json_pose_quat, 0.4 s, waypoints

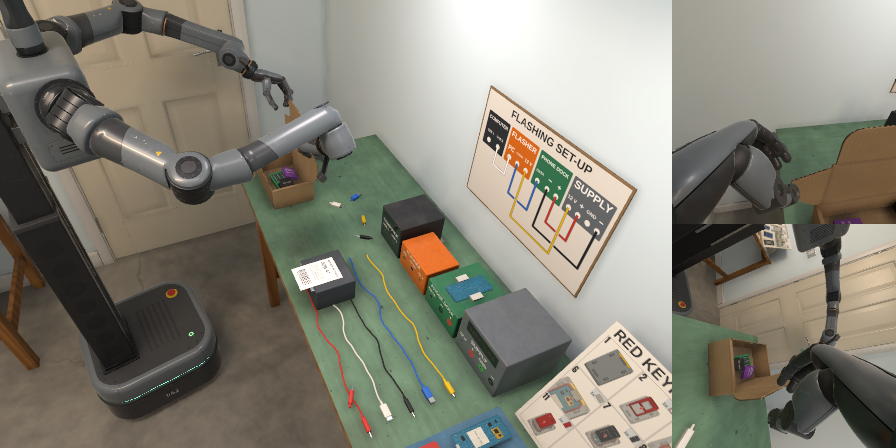R 621 -324 222, 47 38 -80, -42 89 17, 33, tips 17 22 124, 26 71 125, 6 72 124, -15 71 121. L 687 24 208, 0 -57 -82, -100 1 -1, 30, tips 17 -23 124, 26 -70 125, 6 -70 124, -15 -70 121. Base. Camera 73 -1282 990, 39 62 -68, 84 -54 0
{"right": {"position": [0.621, -0.324, 0.222], "rotation": [0.279, -0.181, 0.932, 0.147], "gripper": 0.033, "thumb": [0.017, 0.022, 0.124], "index": [0.026, 0.071, 0.125], "middle": [0.006, 0.072, 0.124], "ring": [-0.015, 0.071, 0.121]}, "left": {"position": [0.687, 0.024, 0.208], "rotation": [0.210, 0.671, -0.678, 0.214], "gripper": 0.030, "thumb": [0.017, -0.023, 0.124], "index": [0.026, -0.070, 0.125], "middle": [0.006, -0.070, 0.124], "ring": [-0.015, -0.070, 0.121]}, "base": [0.000, 0.000, 0.000]}

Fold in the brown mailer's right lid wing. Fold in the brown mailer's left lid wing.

{"right": {"position": [0.623, -0.317, 0.201], "rotation": [0.337, -0.319, 0.877, 0.122], "index": [0.026, 0.072, 0.125]}, "left": {"position": [0.688, 0.023, 0.207], "index": [0.026, -0.069, 0.125], "ring": [-0.015, -0.071, 0.121]}}
